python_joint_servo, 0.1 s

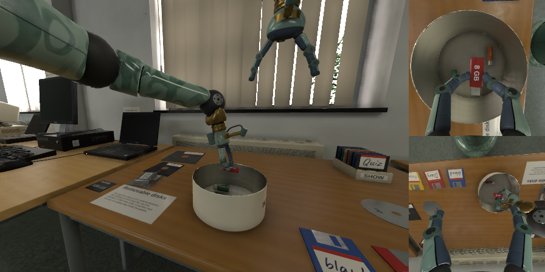R joints 126 18 -94 84 116 -97 -23, 413 -10 322, 0 0 -100, 0 100 0, 83, tips 0 -49 96, 0 49 97. L joints 103 35 -108 85 109 -64 39, 469 85 114, -3 -29 -96, -100 10 0, 12, tips 0 11 96, 0 -12 96. Torso joints 280. Camera 125 32 251, 93 33 -16, 34 -94 0
right.servo_j([2.192, 0.316, -1.644, 1.467, 2.025, -1.699, -0.408])
right.gripper.move(0.083)
right.move_thumb(0.000, -0.049, 0.096)
right.move_index(0.000, 0.049, 0.097)
left.servo_j([1.791, 0.603, -1.888, 1.482, 1.907, -1.114, 0.672])
left.gripper.move(0.012)
left.move_thumb(0.000, 0.011, 0.096)
left.move_index(0.000, -0.012, 0.096)
torso.move(0.280)

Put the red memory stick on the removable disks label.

left.servo_j([1.794, 0.609, -1.887, 1.489, 1.907, -1.119, 0.672])
left.gripper.move(0.001)
left.move_thumb(0.000, -0.004, 0.088)
left.move_index(0.000, 0.011, 0.083)
